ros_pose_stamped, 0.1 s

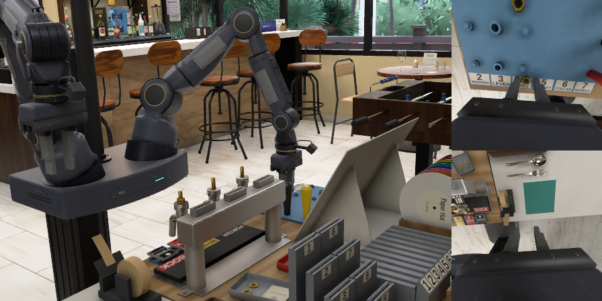R 431 -411 312, 0 0 -100, 0 -100 0, 30. L 389 399 20, 0 0 -100, 0 -100 0, 28. Base. Camera 1292 -952 579, -63 74 -25, 77 64 -4
right_pose: {position: {x: 0.4305, y: -0.4112, z: 0.3118}, orientation: {x: 1.000, y: 0.001, z: -0.001, w: 0.002}}
right_gripper: {position: 0.0296}
left_pose: {position: {x: 0.3892, y: 0.3989, z: 0.0200}, orientation: {x: 1.000, y: 0.002, z: 0.000, w: 0.001}}
left_gripper: {position: 0.0285}
base: {forward: 0.0000, left: 0.0000, turn_left: 0.000}

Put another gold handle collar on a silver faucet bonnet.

right_pose: {position: {x: 0.4305, y: -0.4111, z: 0.3118}, orientation: {x: 1.000, y: 0.001, z: -0.001, w: 0.002}}
left_pose: {position: {x: 0.3890, y: 0.3990, z: 0.0191}, orientation: {x: 1.000, y: 0.002, z: 0.000, w: 0.001}}
left_gripper: {position: 0.0004}
